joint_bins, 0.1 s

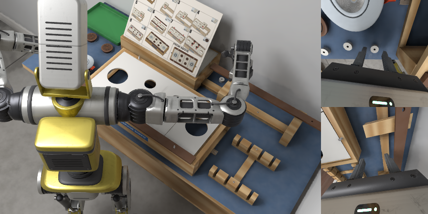R joints 89 97 -88 85 -98 95 -65, 296 -620 1016, -9 -12 -99, 81 -59 0, 56. L joints 95 27 -118 102 -91 63 24, 413 97 892, 0 0 -100, -77 -64 0, 45. Torso joints 462. Base. Camera -663 -250 2208, 58 -3 -81, -1 -100 3

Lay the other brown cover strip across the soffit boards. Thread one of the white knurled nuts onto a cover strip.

126 121 130 103 127 125 111 130 128 128 128 128 128 128 128 103 128 128 128 128
